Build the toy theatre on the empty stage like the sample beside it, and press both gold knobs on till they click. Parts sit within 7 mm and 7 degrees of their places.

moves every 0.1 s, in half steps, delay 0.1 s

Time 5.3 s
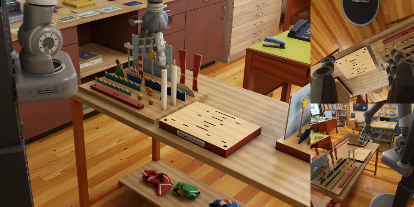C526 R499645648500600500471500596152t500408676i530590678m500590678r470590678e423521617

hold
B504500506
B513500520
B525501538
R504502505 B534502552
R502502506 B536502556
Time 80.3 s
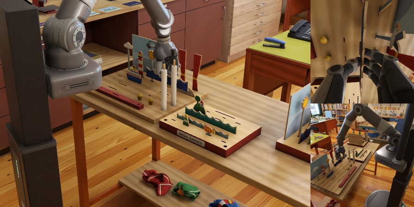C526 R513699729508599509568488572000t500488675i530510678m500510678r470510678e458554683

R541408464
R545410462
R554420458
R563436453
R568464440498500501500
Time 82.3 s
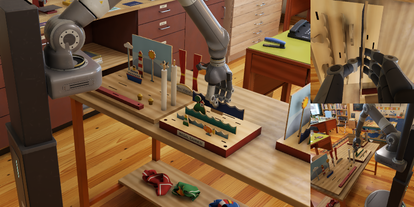C526 R564702662507599508569489572000t500488675i530510678m500510678r470510678e494559648

R499510498
R500504500
R500502500
hold
hold
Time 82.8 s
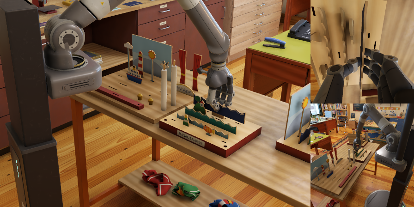C526 R565705661508599508569489572000t500488675i530510678m500510678r470510678e496561647

hold
R500500500
R500504500
R500514500
R500522500
R500524500
R500522500
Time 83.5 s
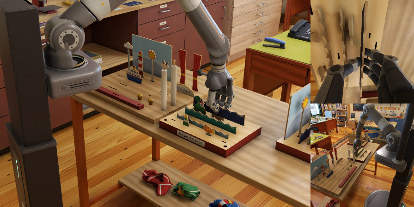C526 R565707661507599508569489572000t500488675i530510678m500510678r470510678e497563647

R500514500
R500506500
R500502500
hold
hold
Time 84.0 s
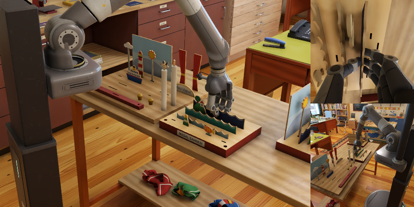C526 R565711661508599508569489572000t500487675i530510678m500510678r470510678e498565648

Rt500522489i500488495m500488495r500487495
Rt500508497i500496499m500496499r500496499
Rt500499500i500501500m500501500r500501500
Rt500498500i500502500m500502500r500502500
Rt500497499i500503499m500503499r500503499
Rt500496500i500504500m500504500r500504500
Rt500495500i500505500m500505500r500504500
Rt500497500
R500498500m500502500r500502500
